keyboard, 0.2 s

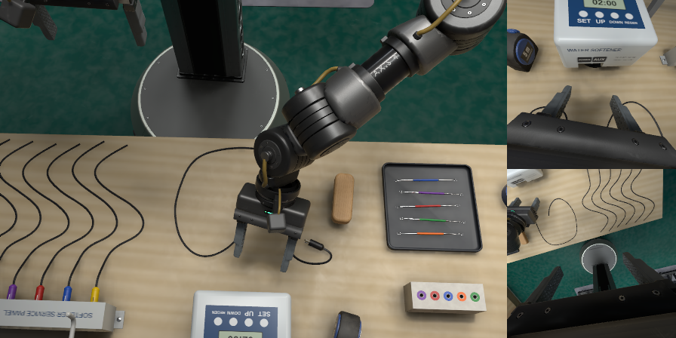R -214 524 408, 0 100 0, -100 0 9, 110. L 2 829 180, -18 78 -60, -95 2 31, 72. Camera 1694, -1 93 38, 100 1 0

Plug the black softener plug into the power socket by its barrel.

L> d11 r4 w4 i3 e14 l2 x40
